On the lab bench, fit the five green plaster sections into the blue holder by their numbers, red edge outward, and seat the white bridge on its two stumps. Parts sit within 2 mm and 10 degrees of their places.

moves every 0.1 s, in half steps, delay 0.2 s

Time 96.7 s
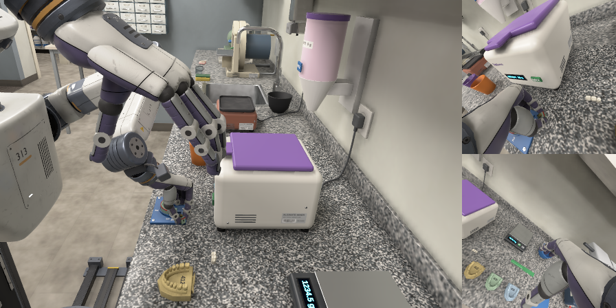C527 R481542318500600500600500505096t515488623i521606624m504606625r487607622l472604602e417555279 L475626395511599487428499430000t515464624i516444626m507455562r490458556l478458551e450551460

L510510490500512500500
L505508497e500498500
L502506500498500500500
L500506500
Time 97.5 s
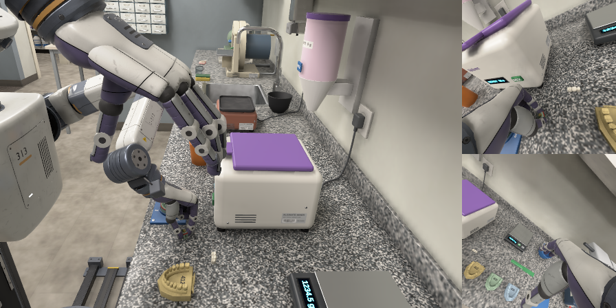C527 R481542318500600500600500505096t515488623i521606624m504606625r487607622l472604602e417555279 L478631390508599485418498443000t515465624i516444626m507455562r490458556l478458551e451553459

Lt499500500i500501500
Lt500502500i500498500
Lt500504500i499496500
Lt500506500i499493500m500500502r500501502l500501501
Li499494500m500501507r500501504l500501504
Lt500502500m500501505l500501503
Lm500501507r500501506l501501505
L500494500t500499500m500500505l501501504
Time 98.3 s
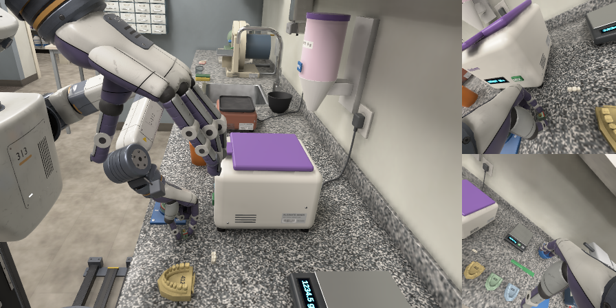C527 R481542318500600500600500505096t515488623i521606624m504606625r487607622l472604602e417555279 L478631390508599485418498443009t515471624i515437626m507456565r490459558l478459553e451554459

L500482498m500500505r500501505l501501504
L498468500500506500500r500500502
L492458498502518500500
L486462499504532501500t500503500i500498500m500500501r500500501l500500501
